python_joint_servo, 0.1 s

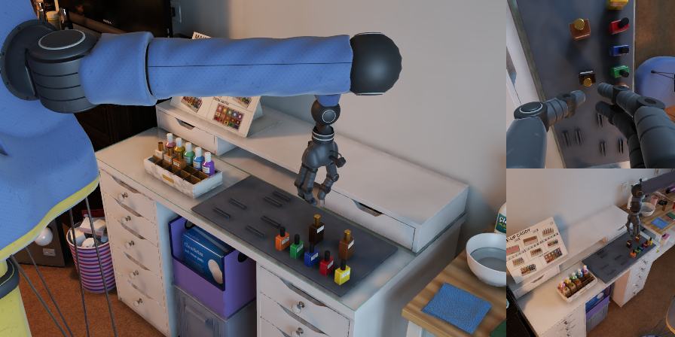R joints 96 60 -121 103 -66 0 -28, 671 -471 173, -5 3 -100, -93 36 6, 16, tips 0 -20 177, 15 19 178, -15 18 178. Torso joints 834. Base. Camera -639 -1132 1136, 71 48 -51, 55 -83 -1
arm.servo_j([1.677, 1.054, -2.105, 1.798, -1.148, 0.005, -0.485])
arm.gripper.move(0.016)
arm.move_thumb(0.000, -0.020, 0.177)
arm.move_index(0.015, 0.019, 0.178)
arm.move_middle(-0.015, 0.018, 0.178)
torso.move(0.834)
base.move(0.000, 0.000, 0.000)

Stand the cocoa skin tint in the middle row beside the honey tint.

arm.servo_j([1.708, 1.100, -2.153, 1.760, -1.137, 0.014, -0.708])
arm.move_thumb(0.000, -0.019, 0.177)
arm.move_index(0.015, 0.018, 0.178)
torso.move(0.832)
